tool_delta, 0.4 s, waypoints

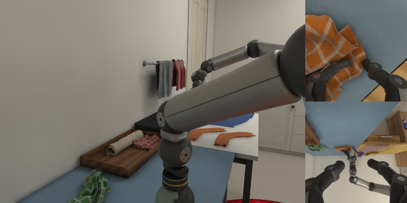R 226 233 1043, -15 58 -80, 98 -1 -19, 40, tips 0 -30 145, 23 102 129, 0 28 147, -23 102 129. L 52 431 449, 1 100 -1, 100 -1 3, 20, tips 0 20 145, 23 -102 129, 0 -18 146, -23 -101 130. Camera 448, 0 19 98, 100 0 0

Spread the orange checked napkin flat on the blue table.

R500500500t500500500i500500500m500500500r500500500 L500494503500500500489t500494501i500500500m500506501r500498499
